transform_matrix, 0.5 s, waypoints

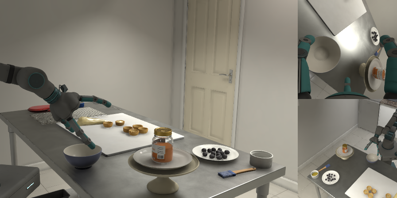R 344 249 174, 50 54 -68, 86 -41 31, 184, tips 0 -107 178, 92 53 178, -93 54 178. Camera 735 -858 507, -14 97 -19, 99 15 1
matrix: 0.114 0.859 0.498 0.344 0.739 -0.409 0.535 0.249 0.664 0.308 -0.682 0.174; gripper: 0.184; thumb: 0.000 -0.107 0.178; index: 0.092 0.053 0.178; middle: -0.093 0.054 0.178

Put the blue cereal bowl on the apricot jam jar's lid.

matrix: -0.040 0.898 0.437 0.316 0.777 -0.247 0.579 0.277 0.629 0.363 -0.688 0.133; index: 0.092 0.054 0.178; middle: -0.092 0.054 0.178
